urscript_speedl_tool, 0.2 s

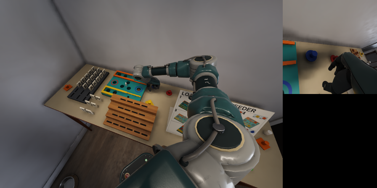R 88 613 481, 7 99 -14, 91 0 42, 20, tips 15 23 124, 15 71 125, 6 43 73, -10 40 64, -22 40 56. Base. Head -35 54. Camera 691, 0 82 58, 100 0 0

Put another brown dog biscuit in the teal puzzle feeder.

speedl(in_tool([-0.167, 0.171, 0.016, 0.10, -0.02, 0.54]), a=5)
rq_move(203)
set_thumb([0.000, 0.000, 0.000])
set_index([0.000, 0.000, 0.000])
set_middle([0.000, 0.000, 0.000])
set_ring([0.000, 0.004, 0.006])
set_little([-0.001, 0.000, 0.008])
set_base([0.000, 0.000, 0.00])
set_head([0.00, 0.00])
